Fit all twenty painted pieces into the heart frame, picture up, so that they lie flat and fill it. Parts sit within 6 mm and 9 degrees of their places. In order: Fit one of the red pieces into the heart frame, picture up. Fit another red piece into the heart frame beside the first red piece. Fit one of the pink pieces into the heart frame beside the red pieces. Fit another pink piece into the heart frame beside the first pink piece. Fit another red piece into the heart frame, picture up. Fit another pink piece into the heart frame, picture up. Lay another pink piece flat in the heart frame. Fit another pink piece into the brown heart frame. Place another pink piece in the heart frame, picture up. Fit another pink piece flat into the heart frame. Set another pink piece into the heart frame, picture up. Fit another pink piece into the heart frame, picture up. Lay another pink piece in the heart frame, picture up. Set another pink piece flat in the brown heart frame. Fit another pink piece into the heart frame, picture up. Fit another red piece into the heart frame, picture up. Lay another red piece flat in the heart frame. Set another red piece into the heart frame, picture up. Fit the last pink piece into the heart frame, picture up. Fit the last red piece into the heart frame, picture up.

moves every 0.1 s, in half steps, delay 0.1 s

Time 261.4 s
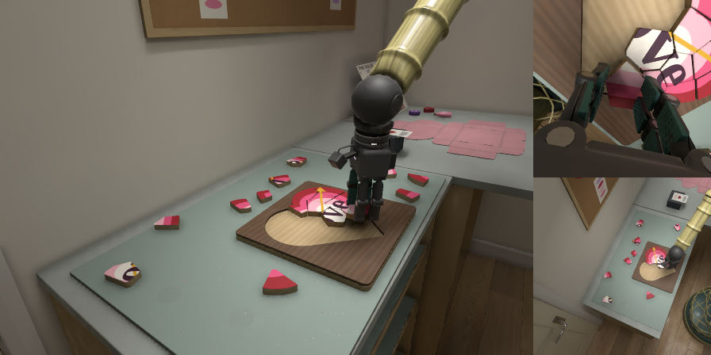C523 R551583400500599513495487599043e628446440

R500510500
R500510500
R498510500
R498508500
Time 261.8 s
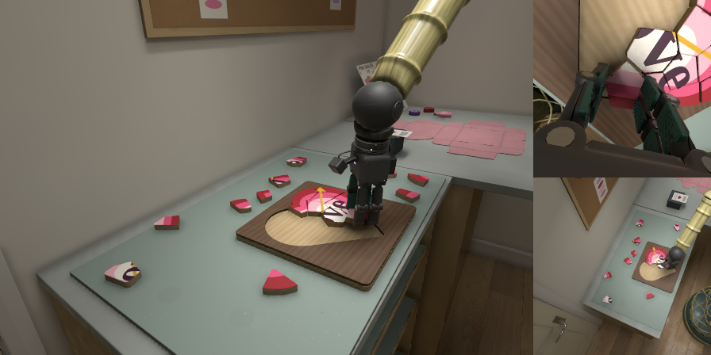C523 R551585400500599513495487599043e627446439

R498508502
R498506502
R500506502
hold
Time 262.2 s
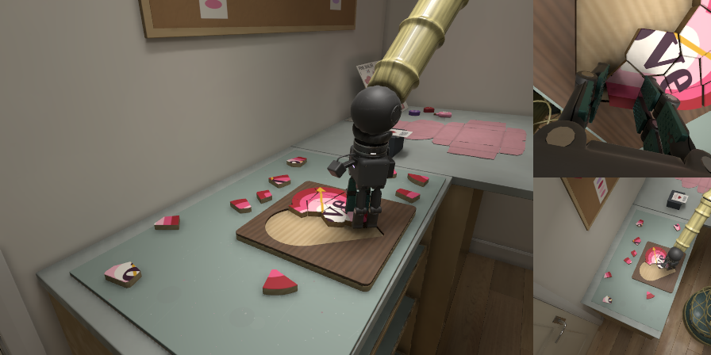C523 R550588401500599513495487599043e625447439

hold
hold
R500500500500500500510
R500500500500500500508
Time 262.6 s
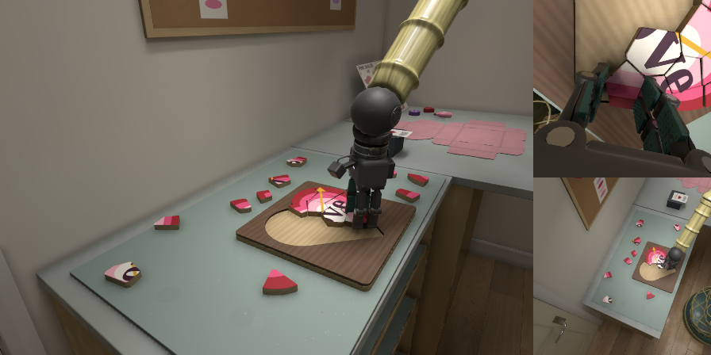C523 R550588401500599513495487599044e625447439

hold
hold
R500494500
R500484500
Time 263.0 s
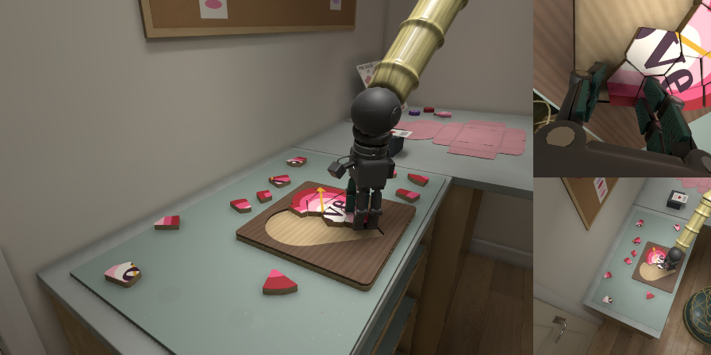C523 R550588401500599513495487599052e625447439

R485478495
R456482486498502500500
R422490477498506500500
R392496471498510500500
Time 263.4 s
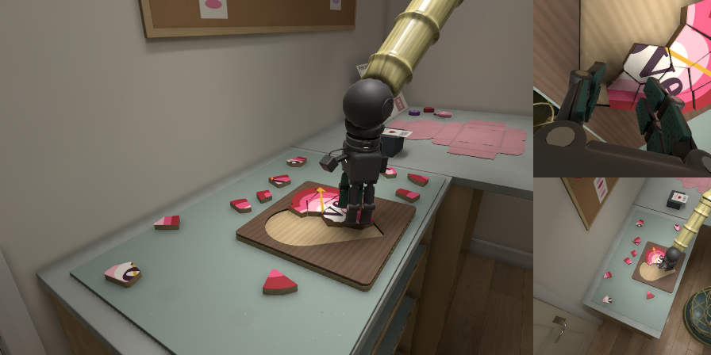C523 R544584399499599512497488599052e624447439

R379498465496512501504e411528463
R374500464496514503500e411532461
R373500464496514503500e413538462
R374500464496514503500
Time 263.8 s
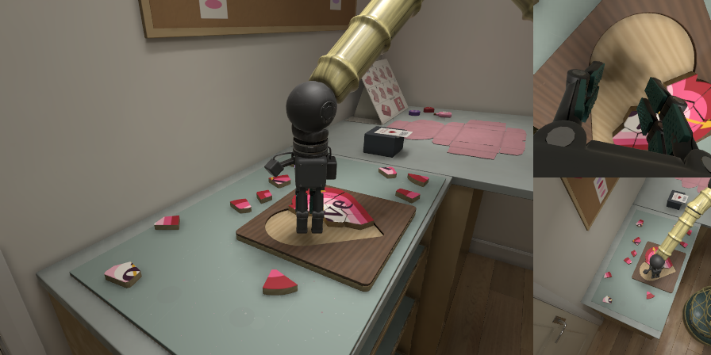C523 R518584392500600510506490599056e606454432

R374500464496514503500
R375500466496514503500
R374500464496514503500
R373500464496516503500
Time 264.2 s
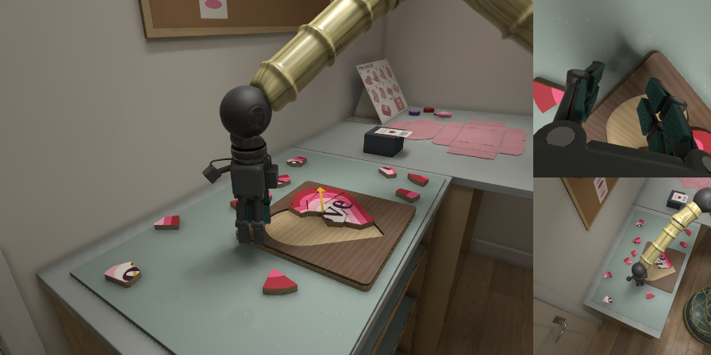C523 R490584384501600507517493598056e588464424

R373500464497516505500e424560444
R375500466497514505500e425564440
R381498467496514503500e429570439
R387500467496514503500e433578442
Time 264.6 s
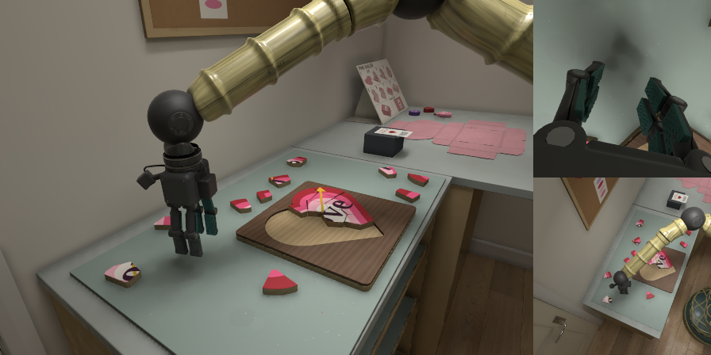C523 R463584376501600504528496596056e570478412

R400502471498514502500e441588459
R414502476498514502500e450588465
R427504482496512503500e457584468
R440508485498510502500e465574466
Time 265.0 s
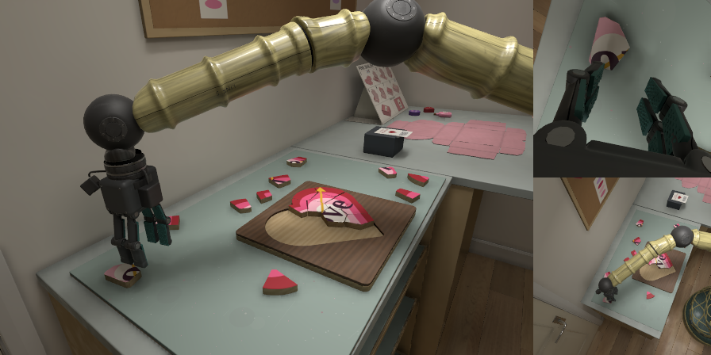C523 R442584370501600501538499593056e556497402

R455512489500508502500
R470516492500506502500
R483514495
R492510500500502502500
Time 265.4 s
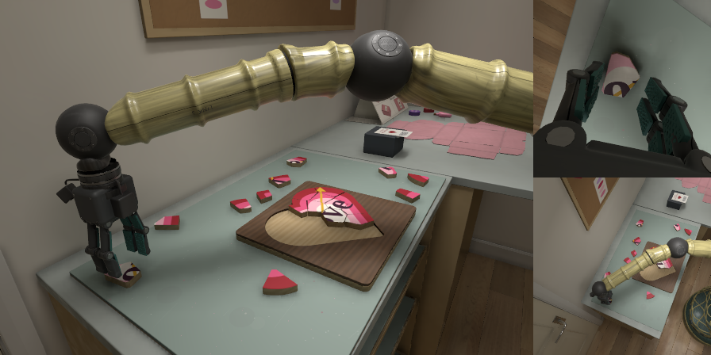C523 R433587368501600500543500590056e550511394

hold
R500502502
hold
R500500500
hold
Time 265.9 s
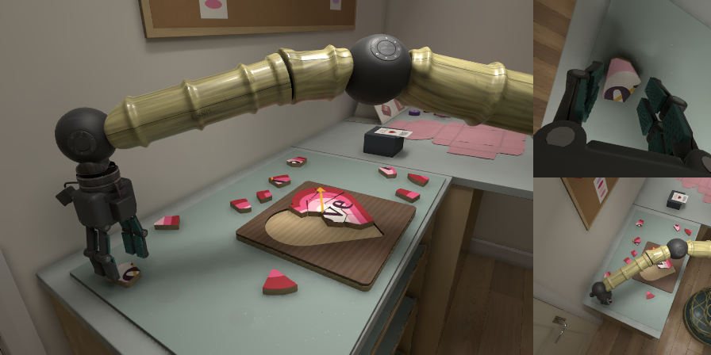C523 R433588368500600500543500590056e549513393

R500504500
R500512500
R500518500
R500516500
R500510500
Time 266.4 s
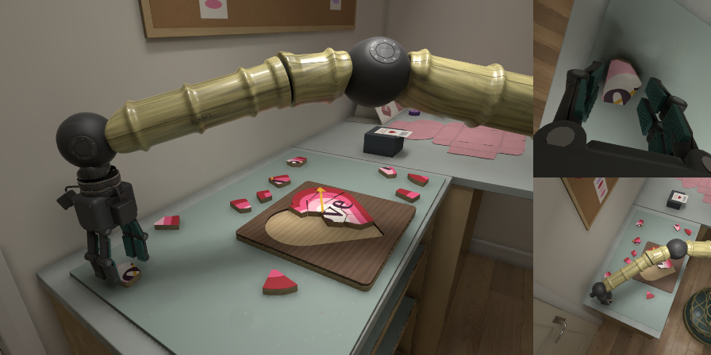C523 R432590368501600500543500590056e549514393

R500506500
R500504500500500500482
hold
hold
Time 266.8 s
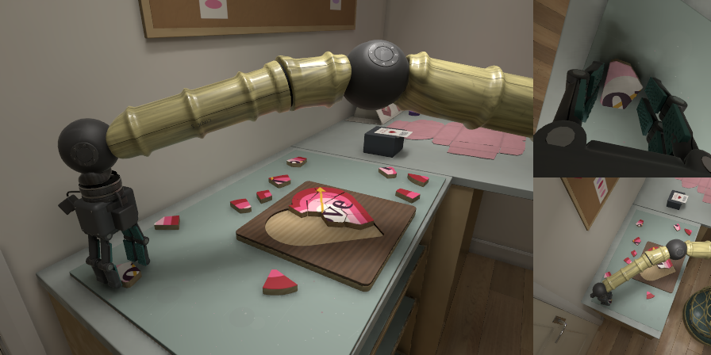C523 R432592368501600500543500590055e548515394

hold
R500492500500500500490
R500478500500500500490
R511460502500502500500
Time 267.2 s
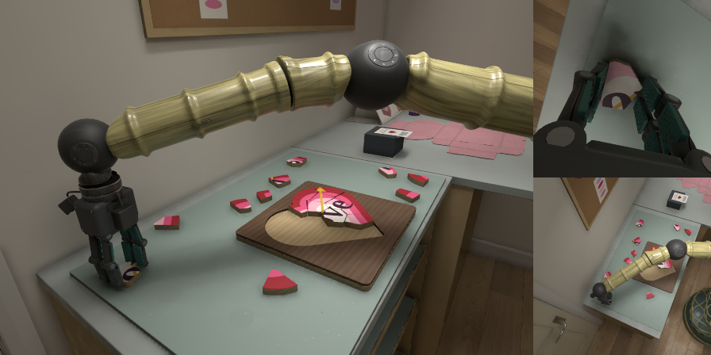C523 R432592368501600500543500590046e548515393

R528446509500506500500
R553450522500508498500
R582466533500512498500
R602484539499516496500e565408581
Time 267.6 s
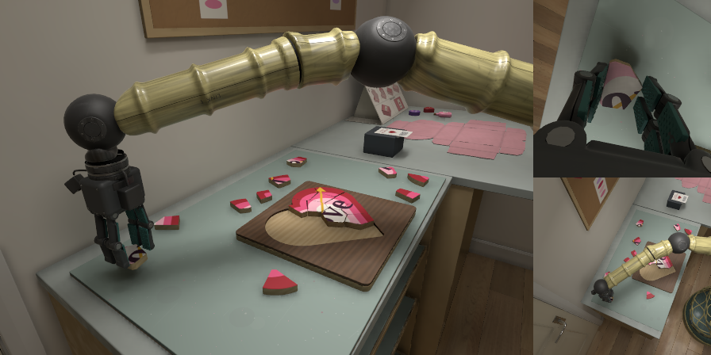C523 R438582370501600501547499588046e553503400

R611492543501518496500
R612498541503518495500
R612500541503520493500
R613500543501520494500
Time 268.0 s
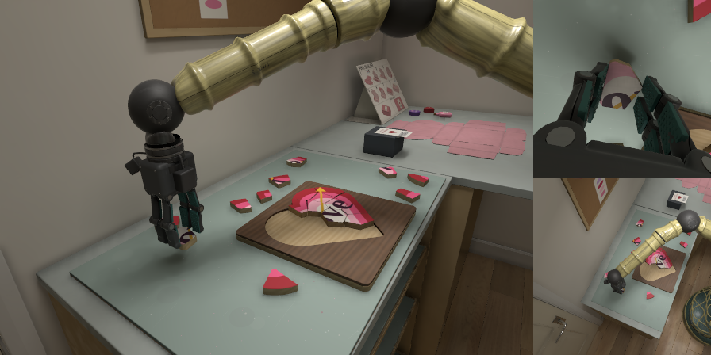C523 R461580379502600502558497582046e568484417

R613500545501520494500
R613500543503520495500
R613500543503520495500e573444538
R610500541503520495500e572448533
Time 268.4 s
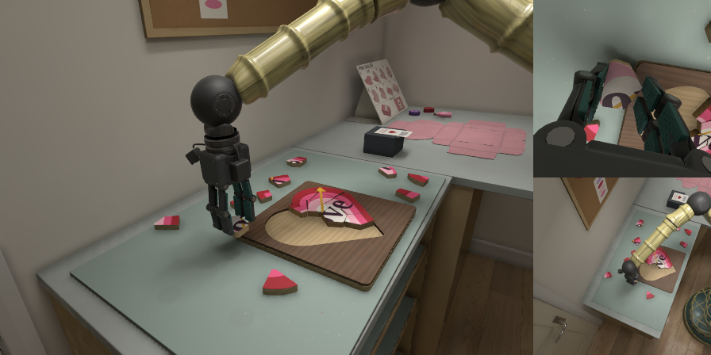C523 R486580389505600503569494572046e585471429

R606502542503520493500e569454529
R597502538503518493500
R584500532503518495500
R573502528504516497500
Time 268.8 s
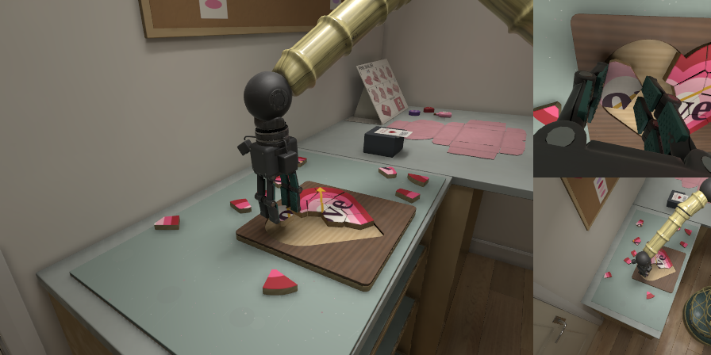C523 R509580398508600504579491561046e600460435

R560504523504514497500
R546508517502512498500
R531510512502508498500
R520510508502504498500
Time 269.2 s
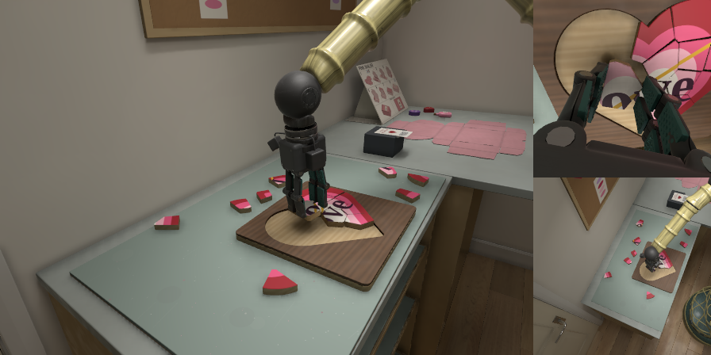C523 R522581403509599505585489552046e609455438

R509508504
R504506501
hold
hold
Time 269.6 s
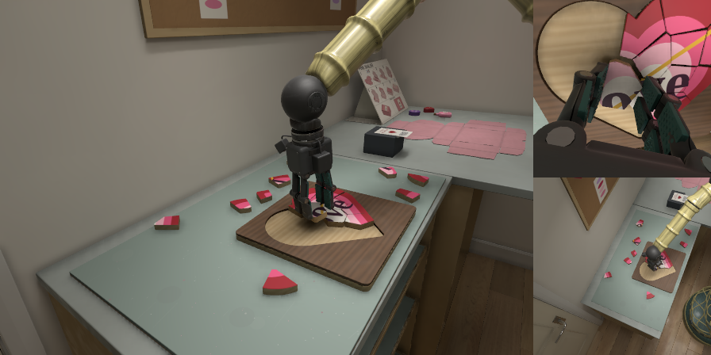C523 R525583404511599506586488550046e610455438

hold
R500506498502502500500
R500512498
R498512500
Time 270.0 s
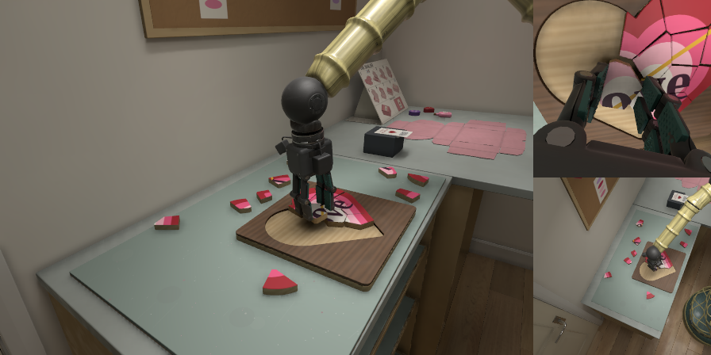C523 R525584404511599506586488549046e610455438

R498510502
R500510502
R502510502
R502508502
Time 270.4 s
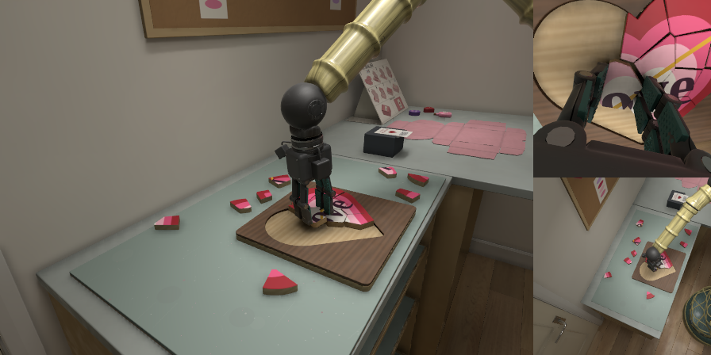C523 R525586404511599506586487549046e608456438

R502506502
R500506502
R500506502
hold
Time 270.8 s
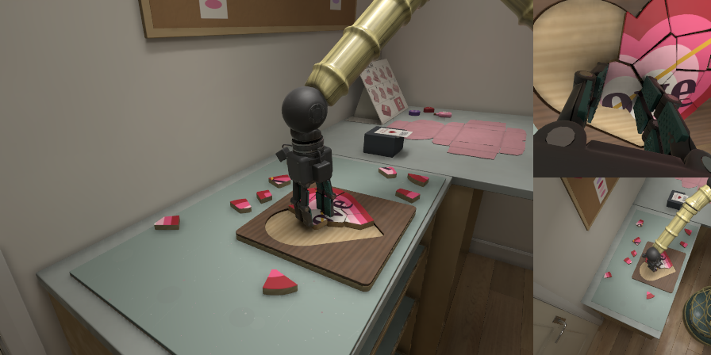C523 R526588405511599506586487549046e608457438

hold
hold
R500500500500500500510
R500500500500500500508
hold
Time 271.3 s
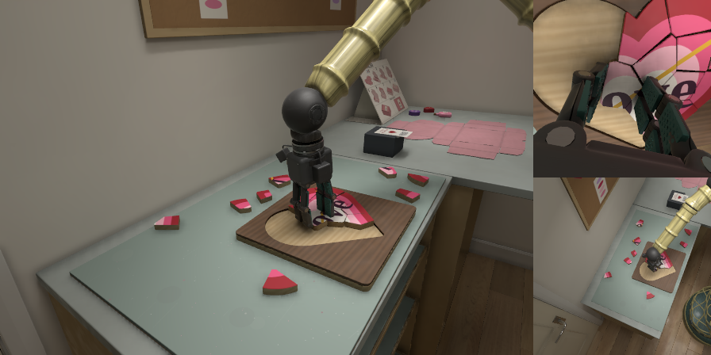C523 R526588405511599506586487549048e608457438

hold
R500494498
R500484498
R511478512
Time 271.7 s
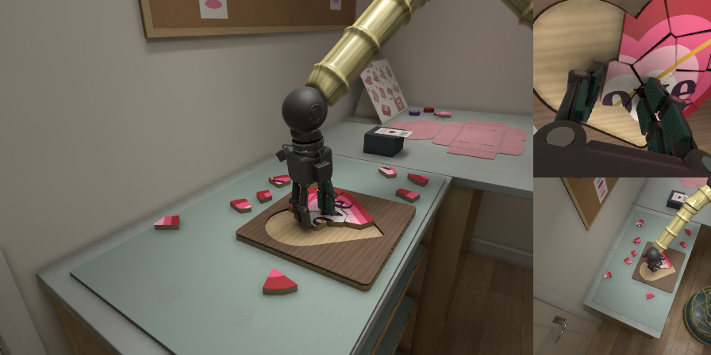C523 R526587405511599506586487549054e608457438

R531478533500502500500
R551484553498504502500
R567492570498506502500
R575498579498508502497
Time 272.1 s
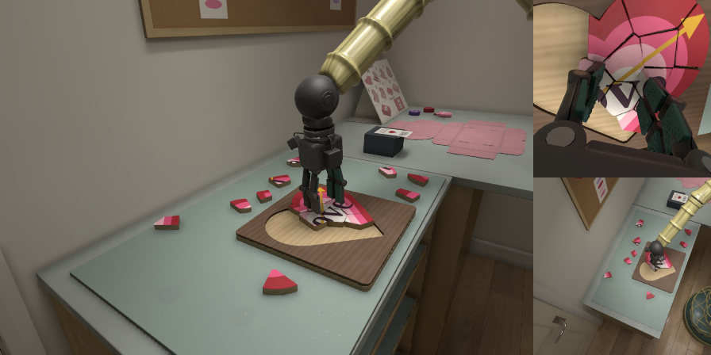C523 R534583414510599506587489548054e617454443

R575500579499510504500
R575500579501510504500
R577500580500510502500e593498535
R575500579498510502500
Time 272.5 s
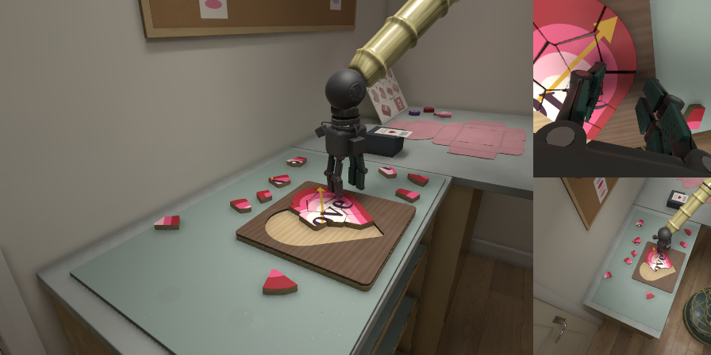C523 R550583431507600504591492541051e637454454

R575500581498510502500
R575500579500510502500
R575500581500510502500
R575500579498510502500
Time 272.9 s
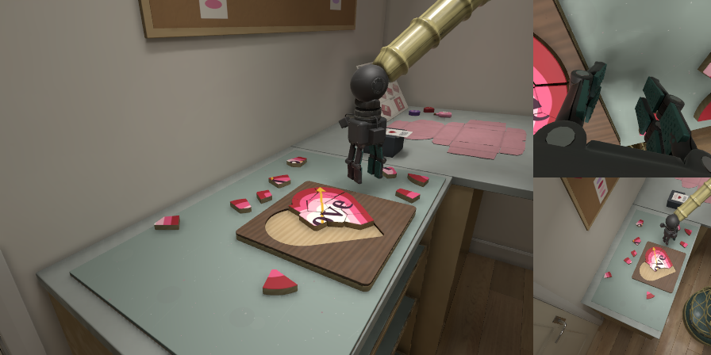C523 R567583449504600502594495534051e659456462

R573500577498510502500
R566500573500510502500
R558500564500510502500
R549502553500508500500
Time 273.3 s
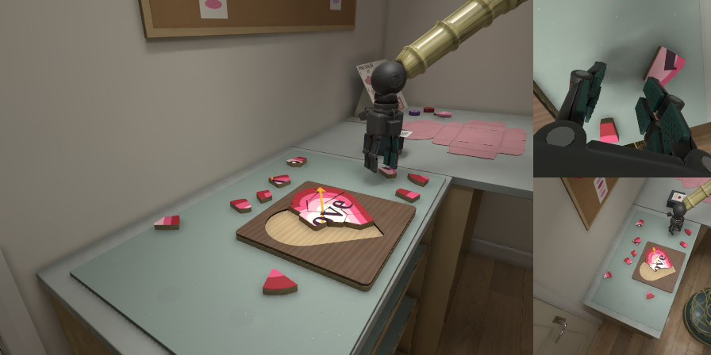C523 R582584466501600500596499527051e682462468

R542506545500508500500
R529510535
R519512523502504500500
R511512512
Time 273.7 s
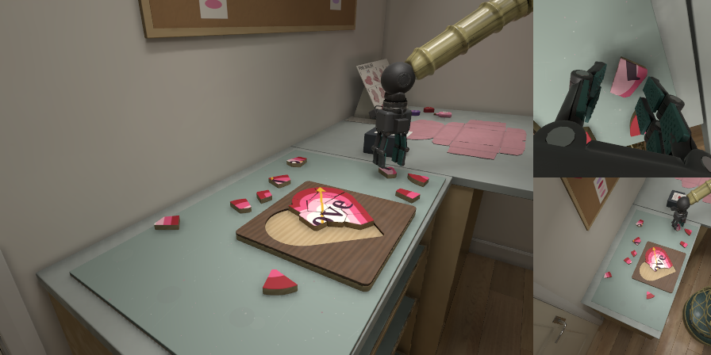C523 R591585475500600500597500522051e694467470

R505510505500502500500
hold
R500502500
hold
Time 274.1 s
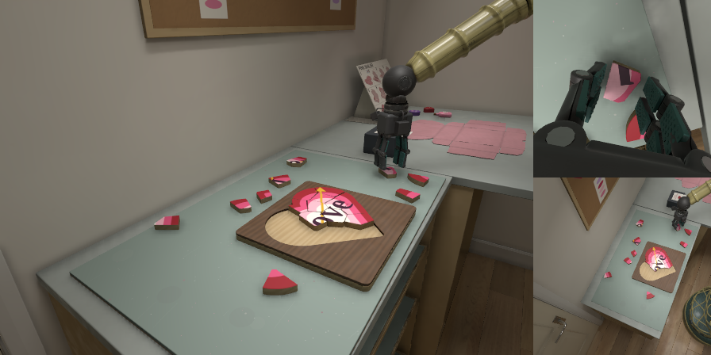C523 R592587476500600500598500521051e695468470

hold
hold
R500506500
R502514500
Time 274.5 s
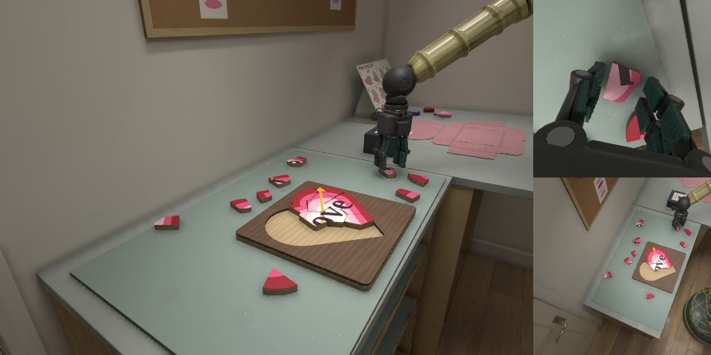C523 R592587476500600500598500521051e695468470

R502516498
R500514498
R500510500
R500504500502500500483
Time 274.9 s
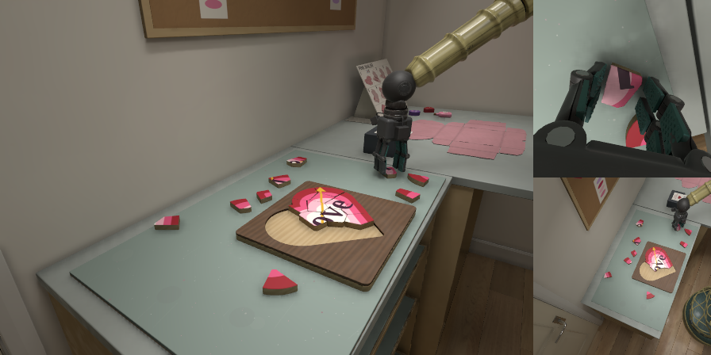C523 R592591476500600500598500521051e694468471

hold
hold
hold
R500498500500500500490
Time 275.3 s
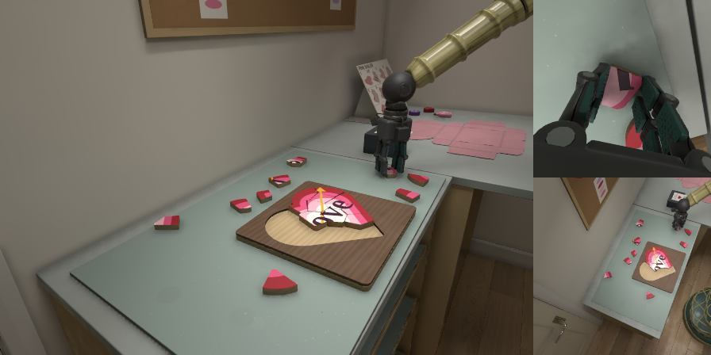C523 R592591476501600500598499521042e693468471

R500486498500500500490
R497470496500498500500
R485454485500486500500
R469448469500470500500
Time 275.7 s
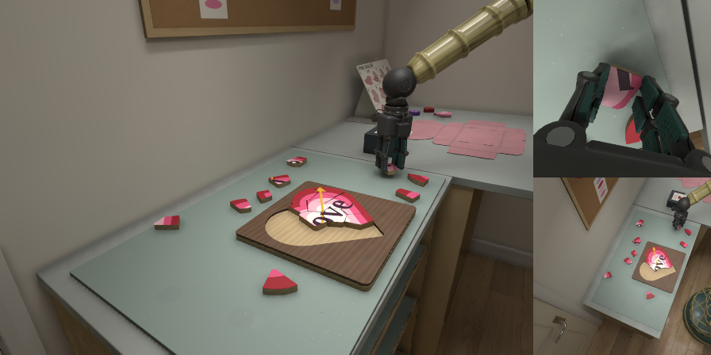C523 R592588476500600500598499522042e694467470

R451460451502450498500
R438480435499432496500
R431494430499420496500
R429498431500412498500
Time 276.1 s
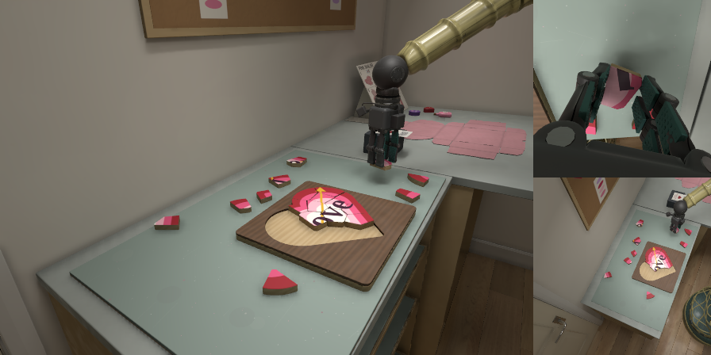C523 R580580464503600501579497561042e687466470

R431498430498410498500
R431498428497408496500
R431500428497408496500
R429502429497408496500
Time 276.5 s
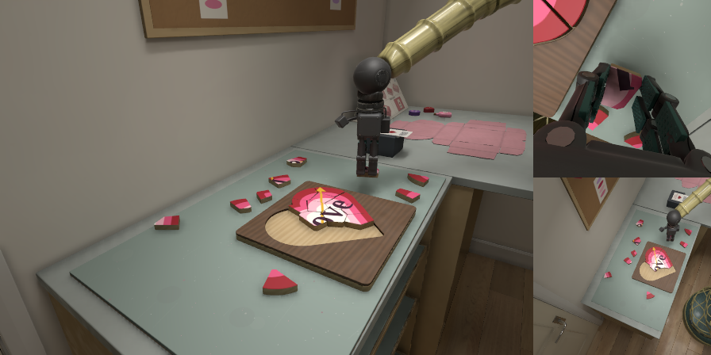C523 R565580449505600503522496597042e670467472

R429500429495408495500
R429500429495408495500
R431500430495410495500
R431500430495410495500
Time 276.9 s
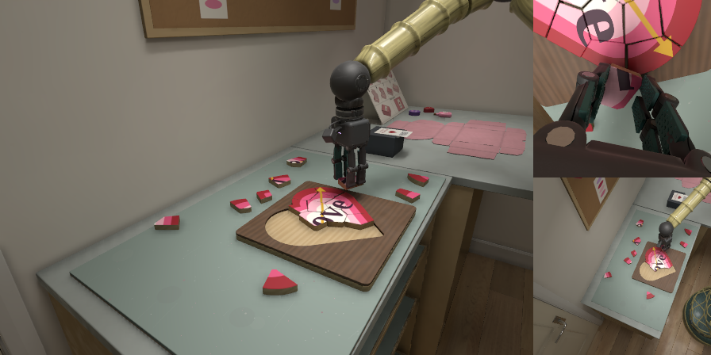C523 R550580433507600504454500589042e650470472

R431500428495410495500
R431502428495408495500
R431500430493410493500
R431500432493410493500
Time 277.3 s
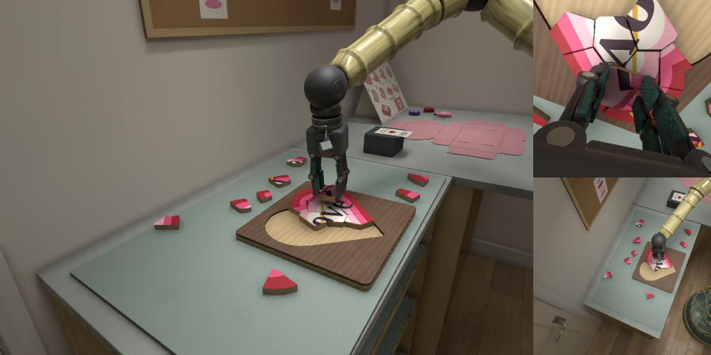C523 R536580420508600505412505547042e630474469

R436500437493414493500
R444502442493422495500
R454502452495434495500
R462506461495446497500
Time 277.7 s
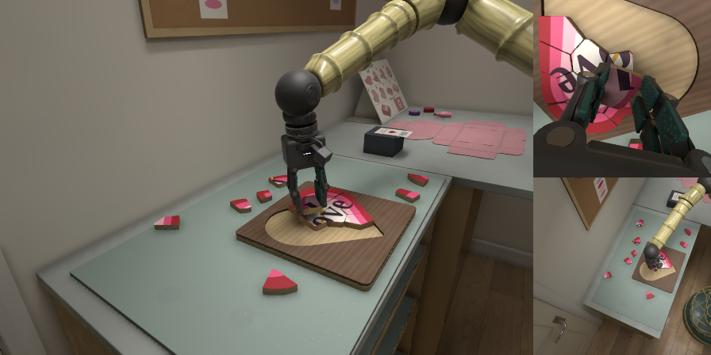C523 R521580404511599506403512478042e612481464

R470508471495458497500
R482510479498470498500
R490508490498484498500
R497506495500492500500
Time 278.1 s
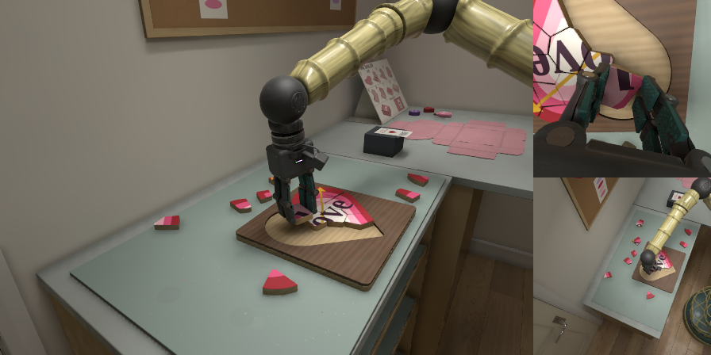C523 R515582399511599507414513451042e603486461

R500504498
hold
hold
R500506500500502500500
R500512500
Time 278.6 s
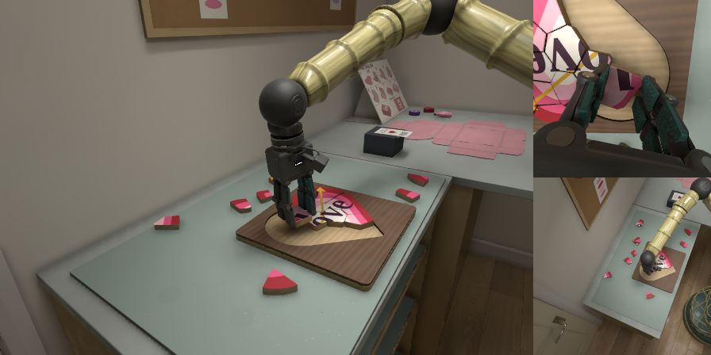C523 R515583398511599507415513449042e602486461

R502516500
R502518500
R502514500
R502510500
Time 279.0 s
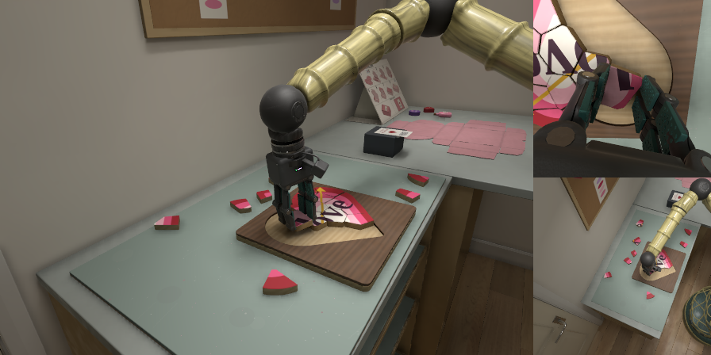C523 R515586398511599507415513450042e601488461

R502506502
R502506502
hold
hold
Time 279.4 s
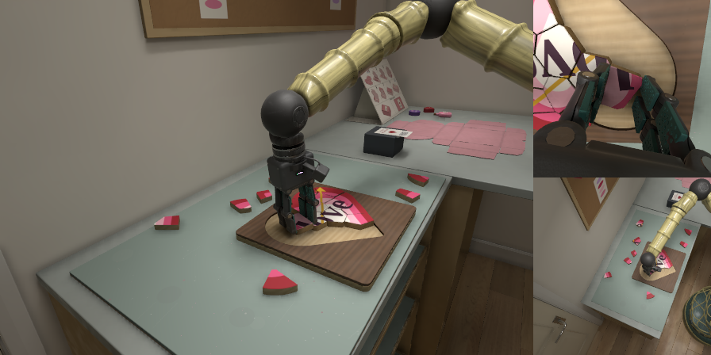C523 R516588399511599507415513450042e601489461

hold
R502498500500500500510
R502500500500500500508
R500500498
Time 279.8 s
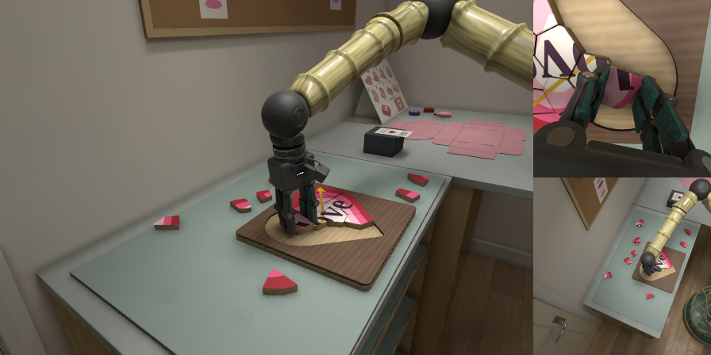C523 R516588399511599507415513450046e601489462

hold
R500494500
R500484500
R484478503500496500500
